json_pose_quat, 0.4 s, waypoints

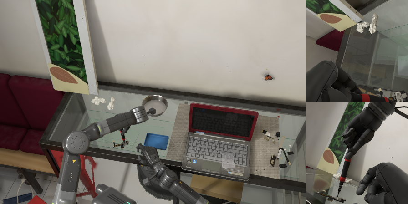R 498 60 45, 38 72 -57, 62 26 74, 6, tips 17 32 106, 18 62 107, 7 44 75, -10 40 66, -21 39 60. L 561 153 129, -24 23 -94, -65 -76 -2, 2, tips 15 -35 124, 16 -59 125, 7 -45 63, -10 -43 56, -22 -41 51. Camera -336 -265 1422, 64 18 -75, 21 -98 -5
{"right": {"position": [0.498, 0.060, 0.045], "rotation": [0.011, 0.397, 0.793, 0.462], "gripper": 0.006, "thumb": [0.017, 0.032, 0.106], "index": [0.018, 0.062, 0.107], "middle": [0.007, 0.044, 0.075], "ring": [-0.010, 0.040, 0.066], "little": [-0.021, 0.039, 0.060]}, "left": {"position": [0.561, 0.153, 0.129], "rotation": [0.067, -0.925, 0.341, 0.153], "gripper": 0.002, "thumb": [0.015, -0.035, 0.124], "index": [0.016, -0.059, 0.125], "middle": [0.007, -0.045, 0.063], "ring": [-0.010, -0.043, 0.056], "little": [-0.022, -0.041, 0.051]}}

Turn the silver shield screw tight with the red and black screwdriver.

{"right": {"position": [0.498, 0.060, 0.046], "little": [-0.021, 0.039, 0.059]}, "left": {"position": [0.559, 0.151, 0.128], "rotation": [0.057, -0.946, 0.274, 0.161], "gripper": 0.000, "thumb": [0.016, -0.040, 0.122], "index": [0.017, -0.053, 0.124], "ring": [-0.010, -0.042, 0.057], "little": [-0.022, -0.041, 0.052]}}
